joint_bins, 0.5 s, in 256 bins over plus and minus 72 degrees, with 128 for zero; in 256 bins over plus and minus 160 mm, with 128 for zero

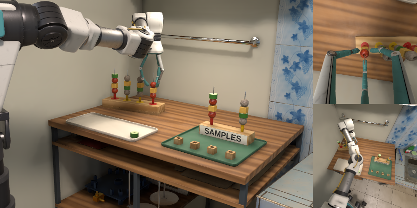R joints 45 73 -18 55 64 -102 -30, 400 -831 137, 0 0 -100, 100 1 0, 40, tips 0 -27 199, 23 13 199, -23 13 199. Torso joints 329. Base. Camera -1031 156 501, 79 -56 -26, -57 -82 2

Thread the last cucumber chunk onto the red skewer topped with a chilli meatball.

125 129 130 130 130 128 129 61 128 128 128 128 128 128 128 128 128 128 128 128 128
